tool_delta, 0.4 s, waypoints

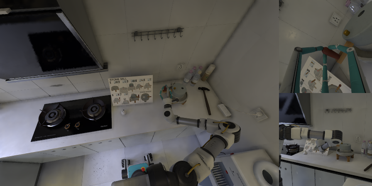R 239 800 619, 7 6 100, 1 100 -6, 21, tips 0 -15 197, 16 8 198, -17 7 198. Base. Camera 1026, 0 82 57, 100 0 0

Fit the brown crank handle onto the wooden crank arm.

R503502501500500499485t500516495i471488488m532489487 B500500500
